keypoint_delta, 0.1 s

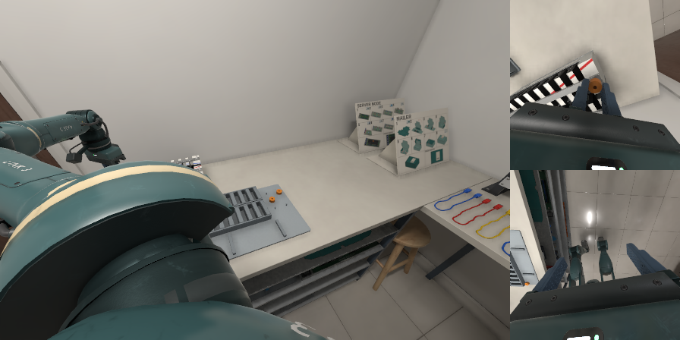R 370 226 29, 0 100 0, 59 0 -81, 110. L -500 386 488, 1 100 0, -95 1 30, 23. Base. Head 54 36. Camera 539, 0 59 81, 100 0 0

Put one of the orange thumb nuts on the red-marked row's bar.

R500500500 L500501500522500493478500507 B500500500 E499500
